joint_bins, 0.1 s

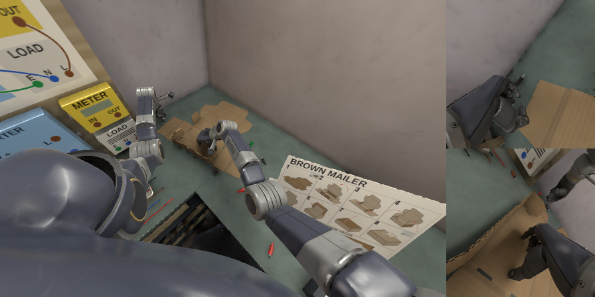R joints -45 56 9 26 19 -52 -60, 499 266 17, 14 -1 -99, 7 100 0, 53, tips 13 1 125, 14 94 126, 6 44 73, -10 40 65, -21 40 58. L joints 38 54 -3 36 -2 -63 10, 570 578 41, -11 -11 -99, -69 -70 16, 10, tips 18 -29 106, 18 -65 108, 7 -43 74, -10 -40 66, -21 -39 59. Torso joints 615. Base. Head 20 55. Camera 98 27 664, 53 20 -82, 35 -94 0

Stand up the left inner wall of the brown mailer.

128 128 128 128 128 128 128 144 128 128 128 128 128 128 128 128 128 128 128 128 128 128 128 128 128 128 126 128 131 128 28 128 128 128 128 128 128 128 128 128 128 128 128 128 128 128 128 128 128 128 128 128
